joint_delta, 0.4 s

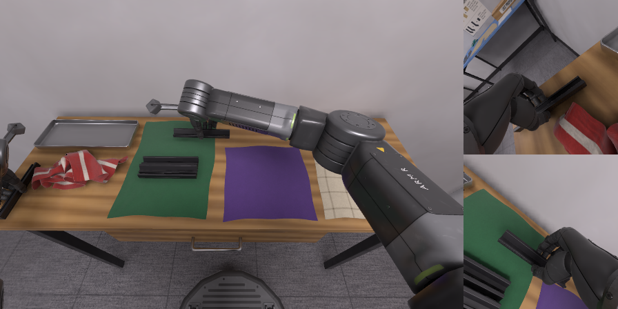R joints 77 1 -82 76 39 -81 72, 546 98 904, -2 1 -100, 100 5 -1, 19, tips 16 29 124, 21 64 125, 4 63 125, -13 62 122, -27 61 109. L joints 12 42 17 89 3 -97 65, 378 637 835, 0 0 -100, -4 -100 0, 19, tips 15 -28 124, 21 -63 125, 4 -62 125, -12 -60 121, -28 -59 109. Torso joints 294. Base. Head 0 50. Camera 88 3 1378, 61 0 -79, 0 -100 0

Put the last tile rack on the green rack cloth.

R521430459469537496545485t498516495i500490497m499496498r501497499l500501500 L500500501501501499500485t500483495i499509497m500505498r500502499l500500500 B500500500
